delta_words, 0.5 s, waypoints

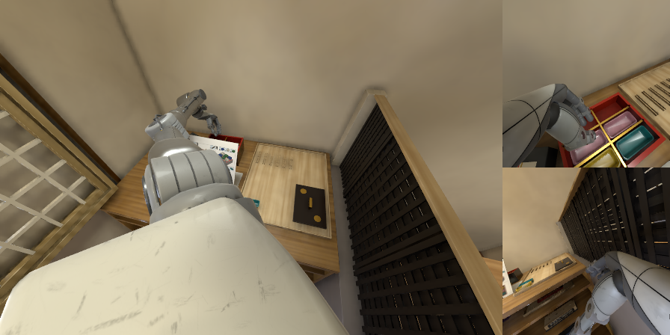R 152 639 -192, -37 52 77, 85 -14 50, 104, tips 9 -10 133, 25 112 135, 6 113 135, -11 113 131. L -201 608 811, 31 88 -35, -35 -23 -91, 16, tips 16 -33 134, 25 -65 135, 6 -65 135, -11 -44 71. Base. Head 64 48. Camera 764, 0 75 66, 100 0 0

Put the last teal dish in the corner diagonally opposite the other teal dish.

R right 0 tipaway 0t500500500i500500500m500500500r500500500 L up 1 near 1 close 4t500496499i500502499m500501500r500500500 B500500500
